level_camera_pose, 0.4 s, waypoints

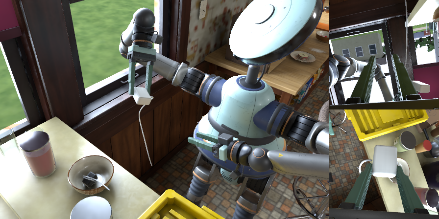R -65 486 713, -4 78 -62, -86 -34 -37, 44. L 122 635 668, -70 28 65, -70 -8 -71, 32. Camera 792, 2 61 79, 100 -3 0
R484622428496578438414466463044 L530659417430528565430492429032

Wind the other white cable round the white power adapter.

R493614428512569428436450442034 L529661418431524568451554431032
